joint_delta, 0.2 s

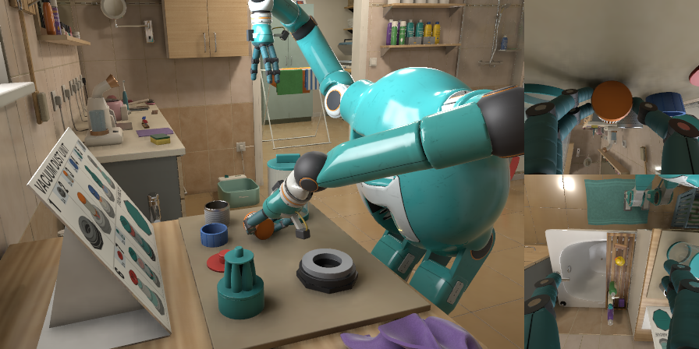R joints 37 134 23 108 -37 103 129, 319 -302 336, 0 0 -100, 0 100 0, 126, tips 0 -75 146, 12 74 147, -12 74 147. L joints 109 77 -95 114 -58 28 49, 493 79 43, 13 -70 -70, 99 17 1, 44, tips 0 32 145, 12 -30 147, -12 -29 146. Torso joints 402. Base. Camera 814 835 417, -37 -88 -30, -92 40 -3

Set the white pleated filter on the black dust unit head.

L497500505497506506491484t500477493i500517496m500516496 B500500500
